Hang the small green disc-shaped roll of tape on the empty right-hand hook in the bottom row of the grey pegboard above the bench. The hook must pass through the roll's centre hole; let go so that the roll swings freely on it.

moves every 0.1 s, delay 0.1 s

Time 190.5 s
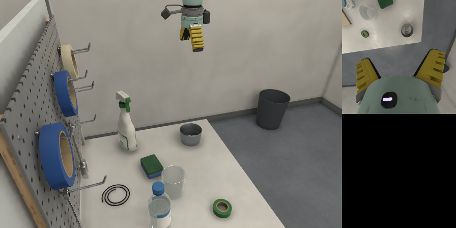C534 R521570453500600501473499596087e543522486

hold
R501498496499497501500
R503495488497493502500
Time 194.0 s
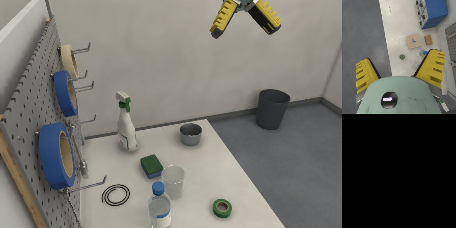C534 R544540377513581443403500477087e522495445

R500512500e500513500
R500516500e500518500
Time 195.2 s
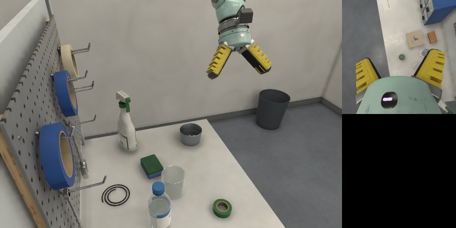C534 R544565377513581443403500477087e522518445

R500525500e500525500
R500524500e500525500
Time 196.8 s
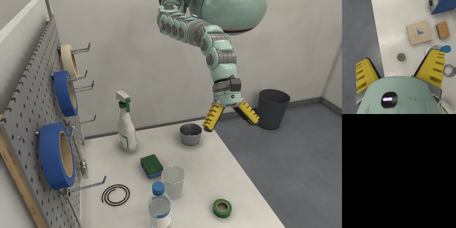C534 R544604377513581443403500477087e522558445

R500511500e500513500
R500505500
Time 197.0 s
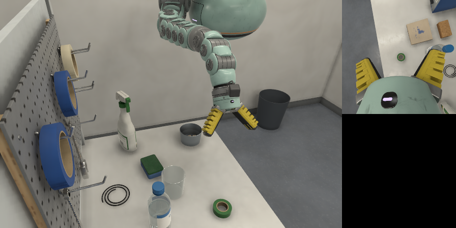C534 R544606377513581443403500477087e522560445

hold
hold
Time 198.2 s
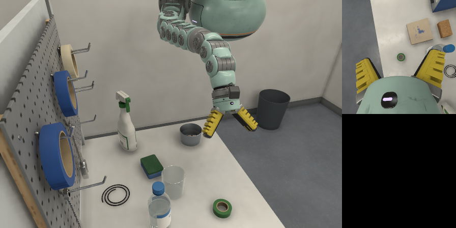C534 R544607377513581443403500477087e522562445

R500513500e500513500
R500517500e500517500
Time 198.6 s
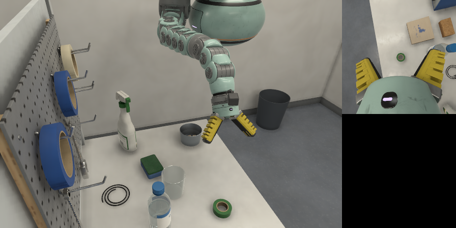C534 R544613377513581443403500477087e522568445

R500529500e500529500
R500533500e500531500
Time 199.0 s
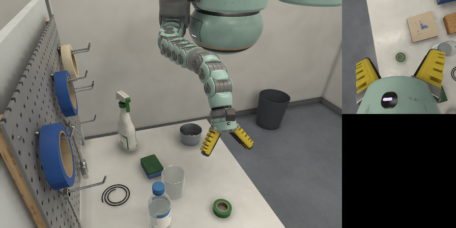C534 R544626377513581443403500477087e522580445

R500525500e500525501
R500525500e499524500
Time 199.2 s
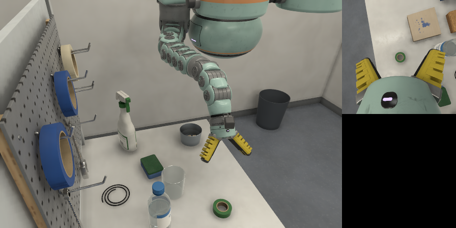C534 R544631377513581443403500477087e522585445

R500525500e500525500
R500524500e500525500
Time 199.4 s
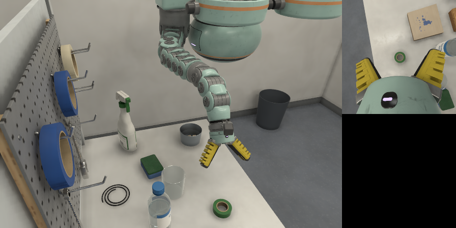C534 R544636377513581443403500477087e522590445

R500521500e500522500
R501519500e500520500
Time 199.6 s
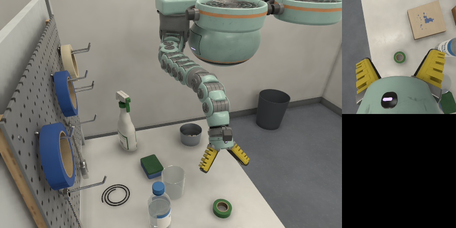C534 R544639377513581443403500477087e522592445

R500520499e500521500
R500524500e500524500
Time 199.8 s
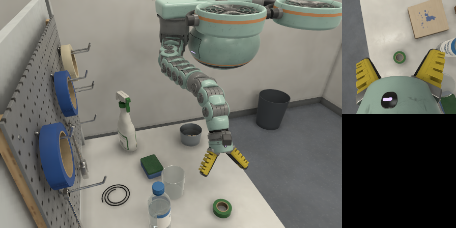C534 R544644377513581443403500477087e522599445

R500525500e500524500
R500525500e500524500
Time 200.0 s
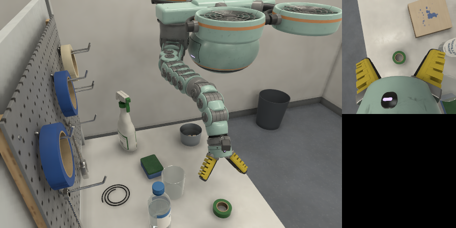C534 R544649377513581443403500477087e522604445

R500524500e499524500
R500524500e500525501
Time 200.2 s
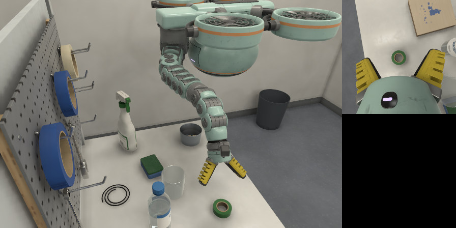C534 R544654377513581443403500477087e522608445

R500525500e500525500
R500525500e500525500
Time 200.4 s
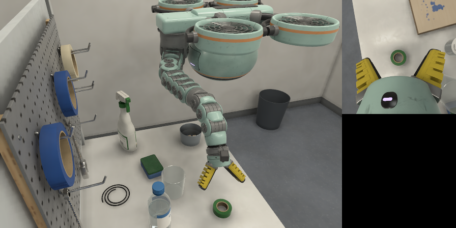C534 R544658377513581443403500477087e522611445

R500525500e500525500
R500525500e500525500
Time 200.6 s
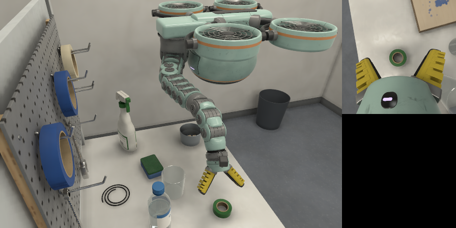C534 R544663377513581443403500477087e522616445

R500523500e500524500
R501518500e500521501
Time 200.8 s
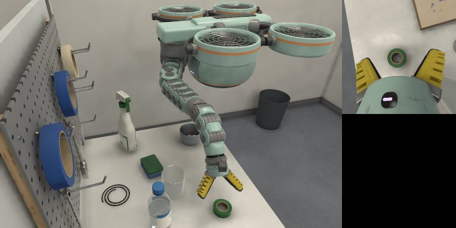C534 R544668377513581443403500477087e522621445

R500513500
R500508500e500510500
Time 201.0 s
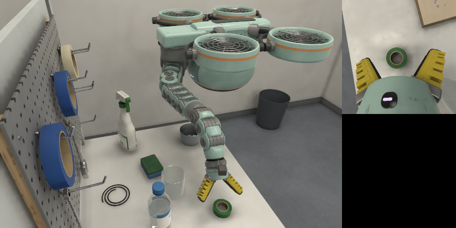C534 R544672377513581443403500477087e522627445

Re500504500
hold
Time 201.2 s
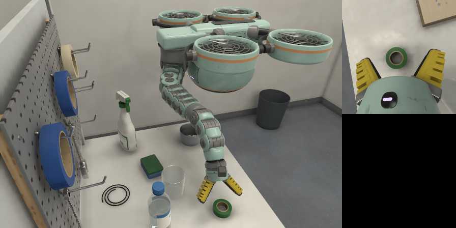C534 R544673377513581443403500477087e522628445

hold
R499501500
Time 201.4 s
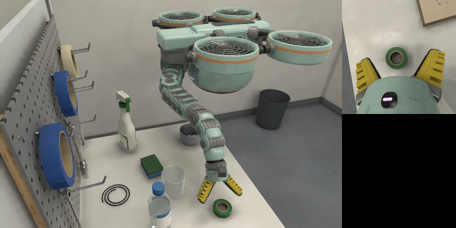C534 R545672377513581443403500477087e522628445

hold
R500501500500500500488
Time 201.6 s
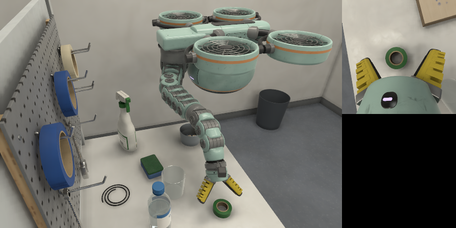C534 R544673377513581443403500477087e522628445

R502504500
R505511499
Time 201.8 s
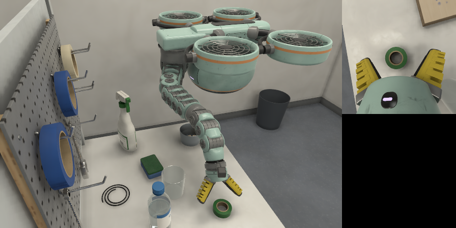C534 R544673377513581443403500477087e522628445

R507518499
R507522499
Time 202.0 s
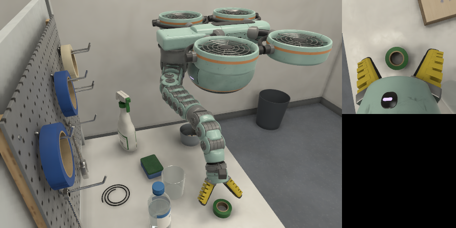C534 R546676377513581443403500477079e524629445

R504520499
R502514499
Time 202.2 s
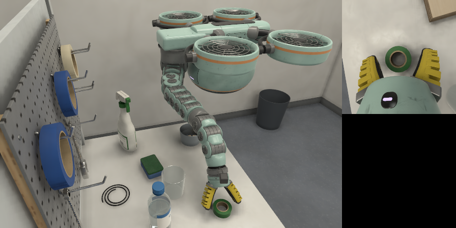C534 R547680377513581443403500477076e524630445

R501507499
hold
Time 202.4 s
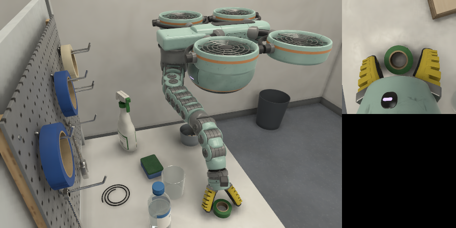C534 R547683377513581443403500477076e525632444

hold
R499500500500500500460
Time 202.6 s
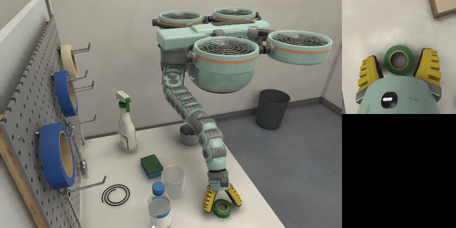C534 R547683377513581443403500477076e526632444

R499500500500500500460
R500500500500500500460
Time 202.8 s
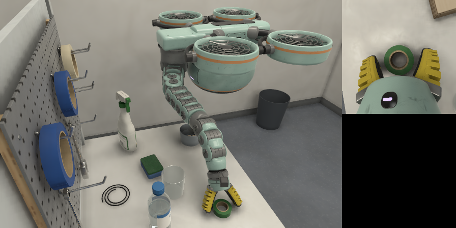C534 R547683377513581443403500477076e526632444

hold
R500500500500500500460
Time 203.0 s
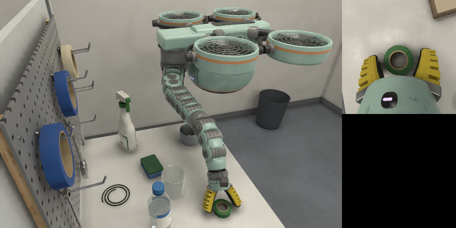C534 R547683377513581443403500477066e526632444

R500500500500500500460
R499500500500500500460
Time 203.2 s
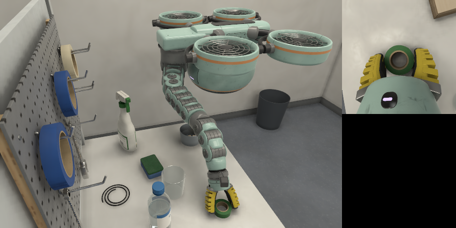C534 R547683377513581443403500477057e526632444

R500500500500500500490
R500500500500500500490
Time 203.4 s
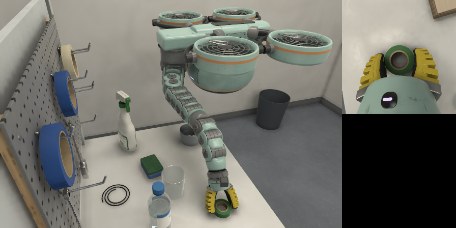C534 R547683377513581443403500477056e525632444

R501500500500500500490
R500500500
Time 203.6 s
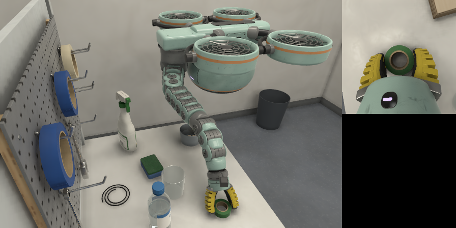C534 R547683377513581443403500477056e526632444

hold
hold
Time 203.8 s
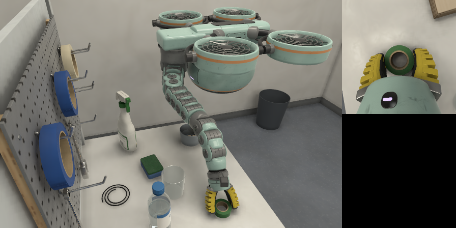C534 R547683377513581443403500477056e526632444

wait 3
R500499500
R500495500e500495500
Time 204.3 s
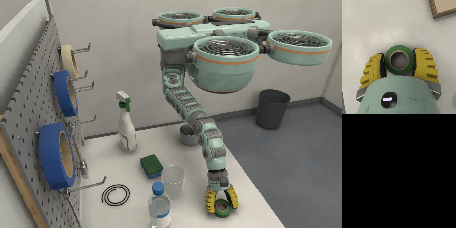C534 R547683377513581443403500477056e525632444

R500488500e500487500
R500479500e500480500
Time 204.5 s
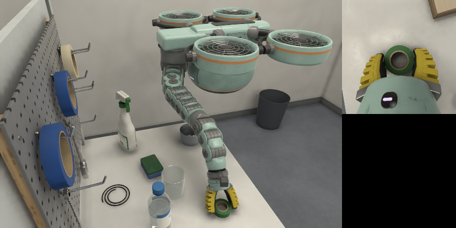C534 R547681377513581443403500477056e525630444

R500473500e500475500
R500470500e499473500
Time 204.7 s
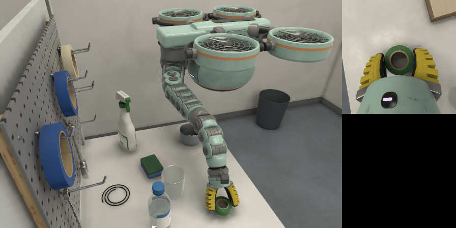C534 R547677377513581443403500477056e525625445

R500476500e500477500
R500478500e500478500
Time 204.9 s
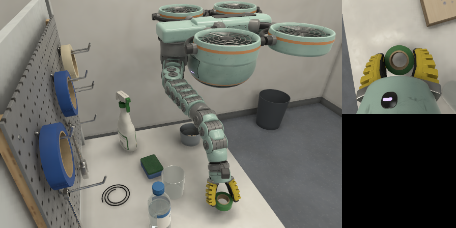C534 R547672377513581443403500477056e525622445

R500479500e500477499
R501475499e501475499
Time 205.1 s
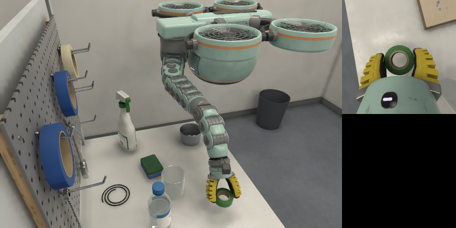C534 R547668377513581443403500477056e525618445

R500477500e500477500
R501481500e501480500
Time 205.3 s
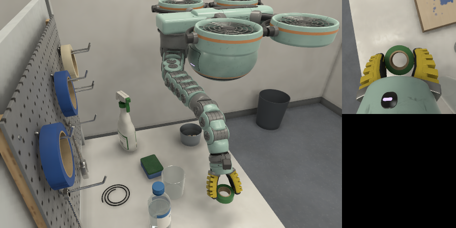C534 R547662377513581443403500477056e525610444

R500489500e501485499
Re501494499
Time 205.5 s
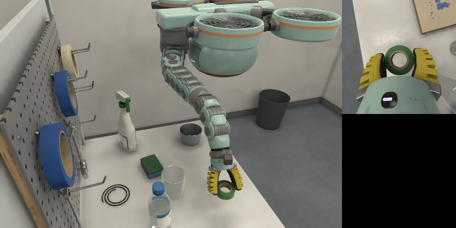C534 R547658377513581443403500477056e526607444

hold
hold
